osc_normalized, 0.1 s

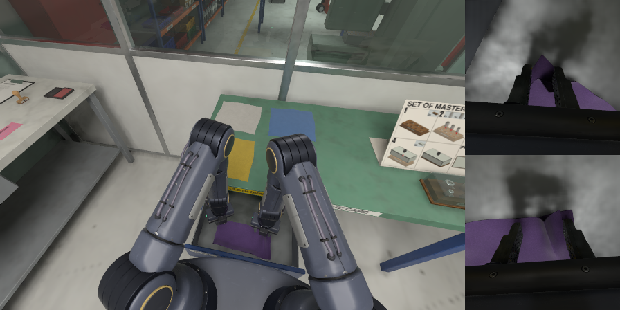R 361 -66 708, 0 0 -100, -14 -99 0, 51. L 375 126 708, 0 1 -100, 50 -87 -1, 26. Base. Head 10 50. Camera 49 14 1587, 63 11 -77, 17 -98 0

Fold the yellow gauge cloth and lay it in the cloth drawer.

[0.000, 0.001, 0.018, 0.000, 0.000, 0.000, 0.08, -0.004, 0.021, 0.001, 0.000, 0.000, 0.000, 0.53, 0.000, 0.000, 0.000, 0.000, 0.000]
